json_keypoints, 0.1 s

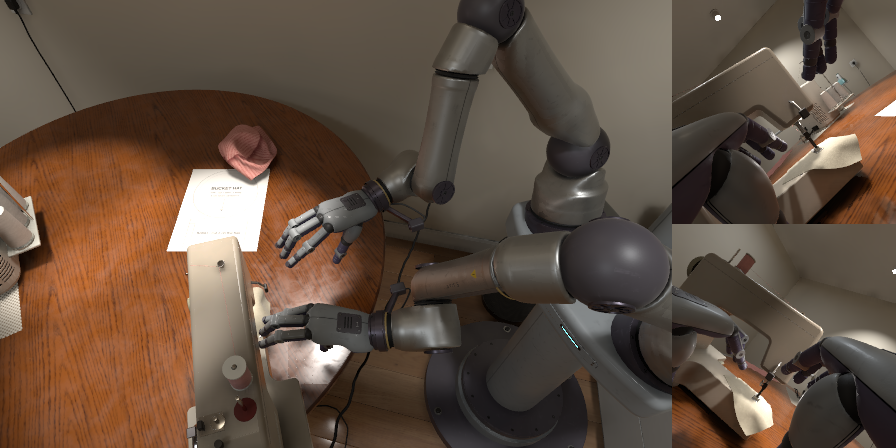R 585 -157 147, 60 16 -78, 76 20 62, 106, tips 16 -12 136, 28 115 137, 6 116 138, -18 116 134. L 649 -34 95, 61 -19 -77, -73 25 -64, 106, tips 16 12 136, 28 -114 138, 5 -116 138, -18 -115 134. Camera 648 291 811, -14 -61 -78, -97 26 -2
{"right": {"points": [512.8, -176.1, 240.6, 537.6, -169.7, 107.6, 632.7, -145.1, 185.9], "thumb": [16.4, -12.2, 135.7], "index": [28.4, 115.1, 137.2], "middle": [5.5, 115.8, 137.8], "ring": [-17.6, 115.8, 133.9]}, "left": {"points": [576.8, -11.1, 187.2, 603.6, -18.9, 54.7, 695.4, -49.8, 134.6], "thumb": [16.5, 12.1, 135.7], "index": [28.3, -113.6, 137.7], "middle": [5.5, -115.7, 138.0], "ring": [-17.6, -115.3, 134.0]}}

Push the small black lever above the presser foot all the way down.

{"right": {"points": [490.7, -192.3, 255.9, 515.2, -185.9, 122.8, 610.5, -161.2, 200.9], "thumb": [16.4, -12.1, 135.7], "index": [28.4, 114.7, 137.3]}, "left": {"points": [541.2, 1.8, 203.2, 567.5, -5.9, 70.5, 659.6, -36.9, 150.1], "thumb": [16.5, 12.7, 135.9], "index": [28.8, -115.2, 137.0], "middle": [5.5, -115.8, 137.9], "ring": [-17.9, -115.5, 134.0]}}
